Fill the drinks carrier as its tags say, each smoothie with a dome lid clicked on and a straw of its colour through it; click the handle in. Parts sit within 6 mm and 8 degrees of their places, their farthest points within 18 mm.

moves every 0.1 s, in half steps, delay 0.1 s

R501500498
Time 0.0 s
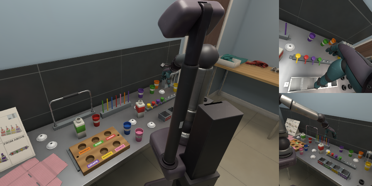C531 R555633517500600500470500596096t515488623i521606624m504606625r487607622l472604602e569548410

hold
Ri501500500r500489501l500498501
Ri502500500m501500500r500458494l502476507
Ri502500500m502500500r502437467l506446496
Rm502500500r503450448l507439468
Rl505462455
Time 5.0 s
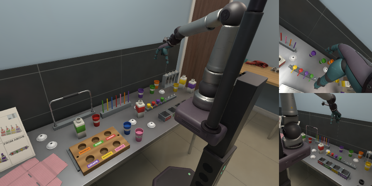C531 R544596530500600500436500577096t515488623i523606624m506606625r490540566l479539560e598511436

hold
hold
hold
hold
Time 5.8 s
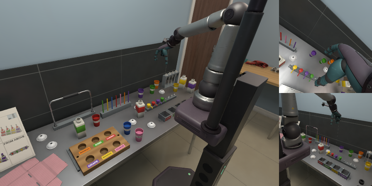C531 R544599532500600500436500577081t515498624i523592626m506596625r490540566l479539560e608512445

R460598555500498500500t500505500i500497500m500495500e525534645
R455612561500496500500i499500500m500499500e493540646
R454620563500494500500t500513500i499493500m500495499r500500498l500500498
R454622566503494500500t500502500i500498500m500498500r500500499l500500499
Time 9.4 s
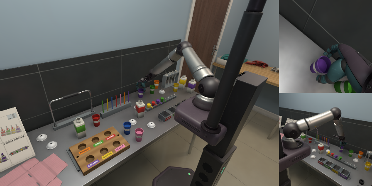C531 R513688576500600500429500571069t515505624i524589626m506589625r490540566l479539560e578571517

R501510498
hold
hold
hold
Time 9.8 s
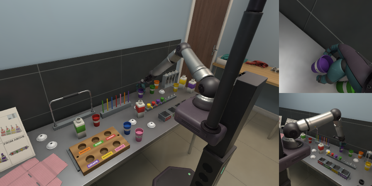C531 R513690576500600500429500571069t515505624i524589626m506589625r490540566l479539560e578572518

Rt500505500i500496500m500495500
hold
Rt500505500i500496500m500495500
Rt500504500i500496500m500495500
Rt500504500i500496500m500495500
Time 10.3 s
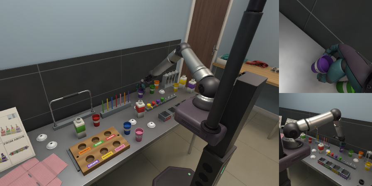C531 R513690576500600500429500571058t515511624i524584626m506583625r490540566l479539560e578572518

Rt500504500i500495500m500495500
Rt500504500i500495500m500495500
Rt500504500i500495500m500495500
Rt500504500i500495500m500495500
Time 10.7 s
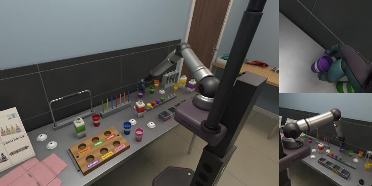C531 R513690576500600500429500571047t515515625i524578626m506577625r490540566l479539560e578572518

Rt500499500i500494500m501500500
Rt500501500i500498500m500499500
Rt500507499i499498499m500498499r500500498l500500499
R501496498t500510499i499498499m500496499r500500497l501500497
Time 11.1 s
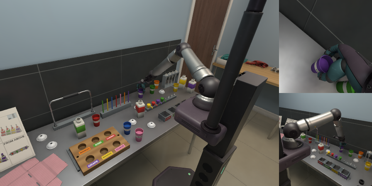C531 R513690576500600500429500571046t515515625i524575626m506575625r490540566l479539559e578572518

R501478498i499496499m500496499
R501454498r500500497l501501497
R501416498r500500497
R501388498r500500497l500500498
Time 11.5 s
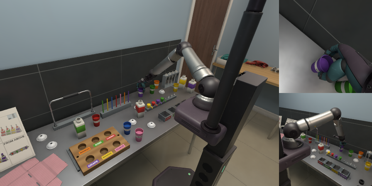C531 R513684576500600500429500571044t515516624i524576625m506575625r490540562l479540556e579568517

R501372496499500502500t501508499r500500497l500500498e546428480
R500372493e548432477
R499382489
R495394484r499501499l500501499
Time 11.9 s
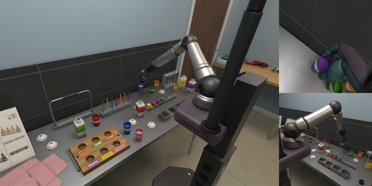C531 R513664575500600500429500571044t515516624i524576625m506575625r490540559l479540554e586556512

R490408474
R488420466
R485430458500498500500r500501499l500501499
R482440448
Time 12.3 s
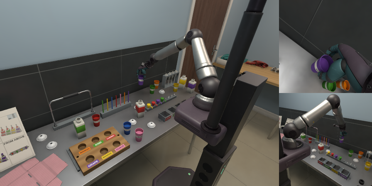C531 R511651571500600500429500571044t515516624i524576625m506575625r490541558l478541553e588547507

R476450439
R474460429500496500500
R469472418
R469482413500494500500
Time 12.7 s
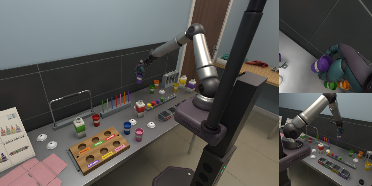C531 R507643560499600500428500569044t515516624i524576625m506575625r490542558l478542552e585539499

R465494405498492499500
R463504401498490499500
R458512387498488499500
R454518376500488500500
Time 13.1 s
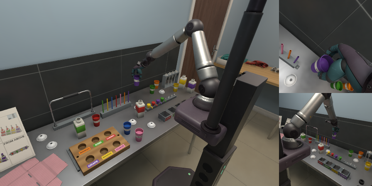C531 R500644545500600500425500566044t515516624i524576625m506575625r490542558l478542552e578533491

R451522367500488500500
R450522365500488500500
R450522365500486500500
R450522365500486500500
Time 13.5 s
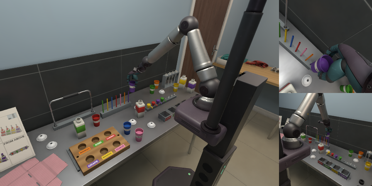C531 R492648523500600500420500560044t515516624i524576625m506575625r490542558l478542552e565529478

R450522365500486500500
R450522365500488500500
R450522365500488500500
R450522365500486500500
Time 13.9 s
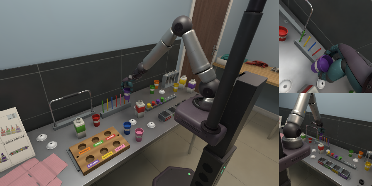C531 R483651501500600500416500554044t515516624i524576625m506575625r490542558l478542552e552529461

R451522364500486500500
R450522365500486500500
R451522367500488500500
R451522367502488501500
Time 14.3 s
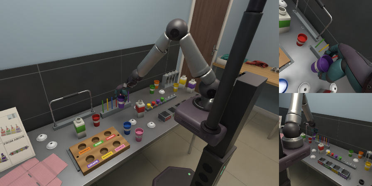C531 R474655480501600500412501548044t515516624i524576625m506575625r490542558l478542552e544531444

R450520365502486501500
R451522364500486500500
R450522365500486500500
R451522367499488502500
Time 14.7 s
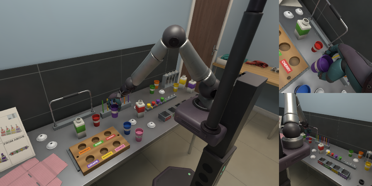C531 R465659458500600500409500541044t515516624i524576625m506575625r490542558l478542552e539536427

R451522367500486500500
R451522364499486502500
R450522365500486500500
R451522367499488502500
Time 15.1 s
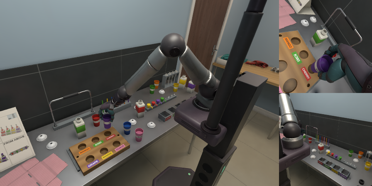C531 R456663436500600500406500534044t515516624i524576625m506575625r490542558l478542552e536542414

R451522367500488500500
R451524367499488502500t499507499i500496500r500501499e489552436
R452530369e485558441
R454534376500492503500
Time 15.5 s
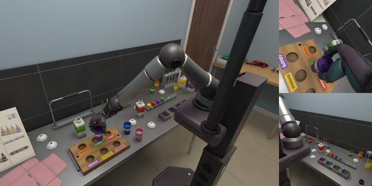C531 R448668414500600500404500528044t515516624i524575626m506575625r490542557l478542552e535550403

R462538392
R470540414
R480540441500500500500
R488536463t501508499
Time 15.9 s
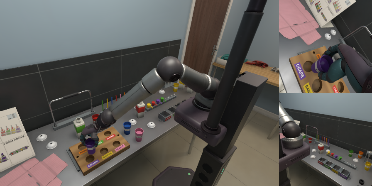C531 R442674399500600500403500526044t514516624i524575626m506575625r490542557l478542552e533560395

R495524484
R500512493
hold
hold
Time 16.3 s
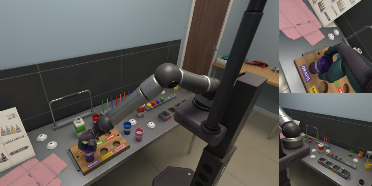C531 R441678396500600500403500526044t515516624i524575626m506575625r490542557l478542552e532564394

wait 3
R503498502
hold
hold
Rt502508499
hold
hold
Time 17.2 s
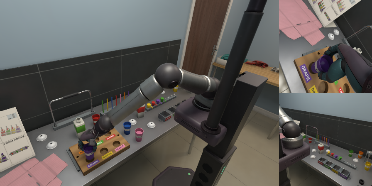C531 R441678397500600500403500526044t515516624i524575626m506575625r490542557l478542552e532564394

R501508498
R501516498
R501526498
R501530498
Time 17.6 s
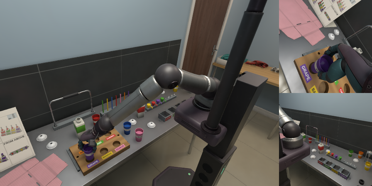C531 R441680396500600500403500526044t516516624i524576626m506575625r490542557l478542552e531566393

R502532501
R502532501
R502528501
R503524500
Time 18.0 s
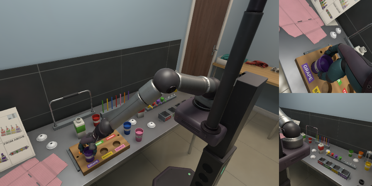C531 R441685396500600500403500526044t516516624i524576626m506575625r490542557l478542552e530570392

hold
hold
R502500501
hold
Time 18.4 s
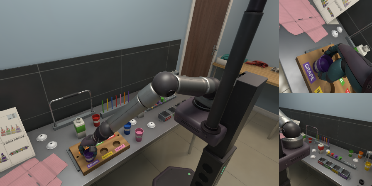C531 R441688396500600500403500526044t516516624i524576626m506575625r490542557l478542552e530572391

Rt500507499
hold
Rt500504500i500498500m500498500
R503496500t500501500i500501500m500501500
Rt500498500i500502500m500502500
R503494500t500496500i500504500m500504500
R502484501t500490500i500511500m500511500r500500502l500500502
R502464501t500490500i500511500m500511500l500499504
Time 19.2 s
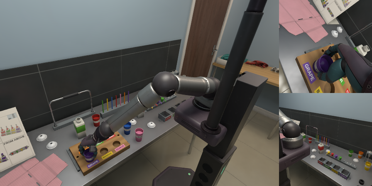C531 R441688396500600500403500526051t516513624i524579626m506579625r490542557l478542552e530571391

R504442505t500494500r500498506
R507424510r500499504l501498503
R511418519r500500503l501499503
R516418528r500500502l501499503
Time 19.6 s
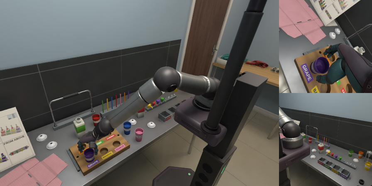C531 R441679397500600500403500526068t515505624i524589626m506588625r490541562l478540557e532563394

R522426537r500500502
R526436545r500500502
R532446557500502500500r500500502
R536452571500504500500r500499501
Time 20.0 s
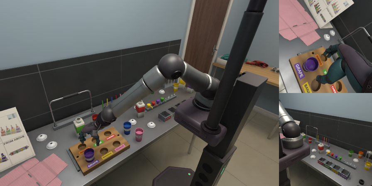C531 R444667403500600500403500526069t515505624i524589626m506588625r490541565l479539559e536552399

R544462584500506500500r500499501
R550470596500510500500
R555482608500514500500
R559490616500518500500
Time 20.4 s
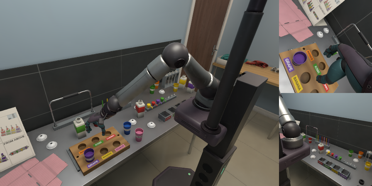C531 R451661417500600500405500530069t515505624i524589626m506588625r490540566l479539559e539544405

R564496627500522500500
R566498631500526500500
R569500634500528500500
R569500634501530498500
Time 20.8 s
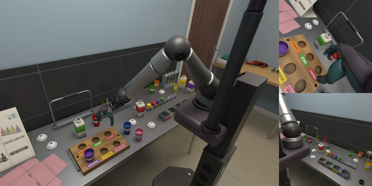C531 R461660437500600500409500541069t515505624i524589626m506588625r490540566l479539559e540540410

R569500634501530498500
R569500634500530500500
R569500634500530500500
R569500634500530500500
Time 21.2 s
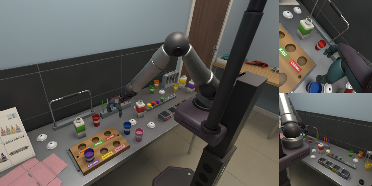C531 R472661459500600500417500556069t515505624i524589626m506588625r490540566l479539559e539538417

R569500634500530500500
R569502634500530500500
R569500634500530500500
R569500634500530500500
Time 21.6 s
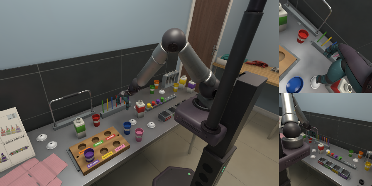C531 R483661481500600500428500569069t515505624i524589626m506588625r490540566l479539559e538537428

R569500634500530500500
R569500634500530500500
R569500634501530498500
R569500634501530498500
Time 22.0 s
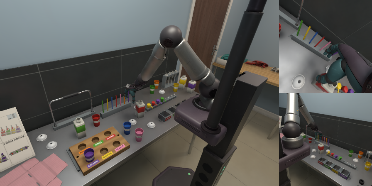C531 R494661503500600499441500580069t515505624i524589626m506588625r490540566l479539559e538536442

R569500634503530500500
R569502634502530501500
R569500634502530501500
R570502632500530500500
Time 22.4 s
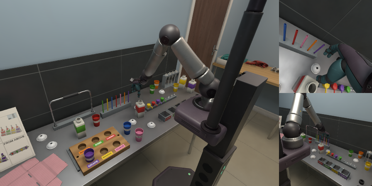C531 R504662524500600500455500589069t515505624i524589626m506588625r490540566l479539559e539538457

R570500632500530500500
R569500634500530500500
R569500634500530500500
R569500634502530501500
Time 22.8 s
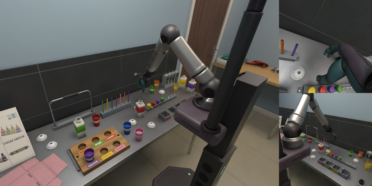C531 R515662546500600500471500596069t515505624i524589626m506588625r490540566l479539559e544541472

R569500634502528501500e539528591
R570500632502528501500e543532591
R569500634500530500500
R569500634500530500500
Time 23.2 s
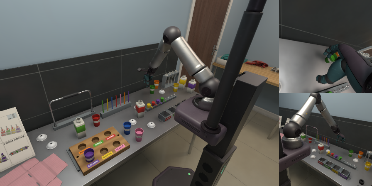C531 R526663568500600500487500599069t515505624i524589626m506588625r490540566l479539559e551545487

R569500634500530500500
R570500632502530501500
R570502632502528501500
R567504630502524501500
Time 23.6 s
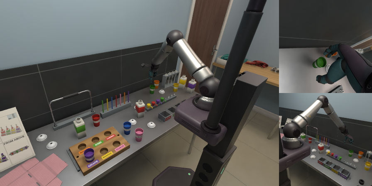C531 R537663590500600499504501600069t515505624i524589626m506588625r490540566l479539559e558554500

R563510624501518498500
R559516614501514498500
R553524601501510498500
R547532587502508501500
